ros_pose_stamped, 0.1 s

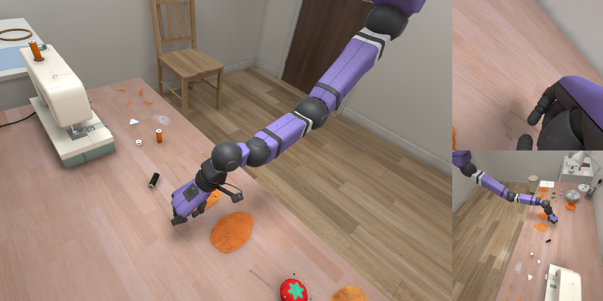R 698 -162 39, -13 -9 -99, 95 -31 -9, 1, tips 18 33 104, 18 62 104, 6 36 87, -9 32 79, -18 33 71. Base. Camera 993 117 688, -62 -40 -68, -61 78 10
pose: {position: {x: 0.6977, y: -0.1617, z: 0.0391}, orientation: {x: 0.805, y: 0.589, z: -0.079, w: 0.000}}
gripper: {position: 0.0009}
thumb: {thumb_x: 0.0178, thumb_y: 0.0334, thumb_z: 0.1036}
index: {index_x: 0.0184, index_y: 0.0623, index_z: 0.1040}
middle: {middle_x: 0.0062, middle_y: 0.0363, middle_z: 0.0870}
ring: {ring_x: -0.0086, ring_y: 0.0318, ring_z: 0.0786}
little: {little_x: -0.0182, little_y: 0.0326, little_z: 0.0706}
base: {forward: 0.0000, left: 0.0000, turn_left: 0.000}

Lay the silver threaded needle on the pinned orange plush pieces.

pose: {position: {x: 0.6985, y: -0.1606, z: 0.0371}, orientation: {x: 0.805, y: 0.588, z: -0.078, w: 0.001}}
gripper: {position: 0.0011}
thumb: {thumb_x: 0.0178, thumb_y: 0.0332, thumb_z: 0.1037}
index: {index_x: 0.0183, index_y: 0.0627, index_z: 0.1041}
middle: {middle_x: 0.0062, middle_y: 0.0366, middle_z: 0.0873}
ring: {ring_x: -0.0086, ring_y: 0.0317, ring_z: 0.0782}
little: {little_x: -0.0178, little_y: 0.0329, little_z: 0.0710}
base: {forward: 0.0000, left: -0.0002, turn_left: 0.000}
